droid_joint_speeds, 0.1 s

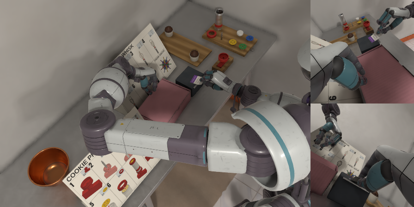R joints 10 23 -34 109 -56 -14 74, 619 10 903, 75 34 -57, 51 25 82, 0, tips 22 49 153, 26 65 155, 9 54 88. L joints 91 54 -103 83 124 -51 -48, 673 275 938, -23 -6 -97, -44 90 5, 0, tips 21 -45 153, 24 -71 155, 8 -54 93. Torso joints 557. Base. Camera -251 564 2159, 56 -18 -81, -43 -90 -10

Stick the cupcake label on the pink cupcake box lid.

[0.16, 0.16, -0.19, 0.15, 0.25, -0.22, -0.09, 1.00, 0.000, 0.000, 0.000, 0.000, 0.000, 0.000, 0.000, 0.002, -0.013, 0.00, 0.00, 0.00, 0.00, 0.00, 0.00, 0.00, 1.00, 0.000, 0.000, 0.000, 0.000, 0.000, 0.000, 0.000, 0.000, 0.000, 0.000, 0.000, 0.000, 0.00]
